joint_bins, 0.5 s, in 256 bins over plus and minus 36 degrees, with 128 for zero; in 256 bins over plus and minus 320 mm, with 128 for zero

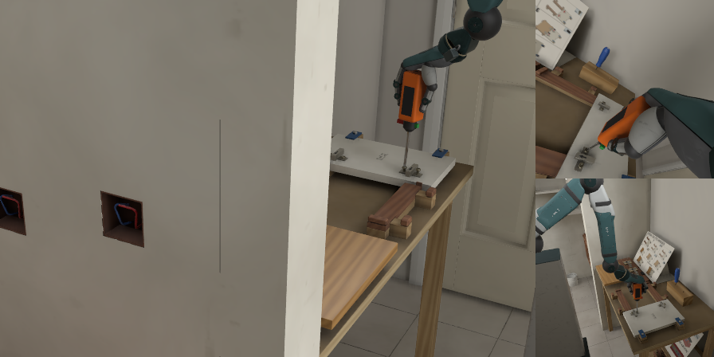R joints 98 47 132 -41 8, 20 -443 198, 7 -9 -99, -24 -97 7, 35, tips 16 18 124, 24 68 125, 7 68 125. Torso joints 921. Base. Camera 1769 135 825, -81 -43 -41, -48 88 2

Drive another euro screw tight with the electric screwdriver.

128 129 128 127 128 54 128 128 128 128 128 128 128 128 128 128 128 128 128
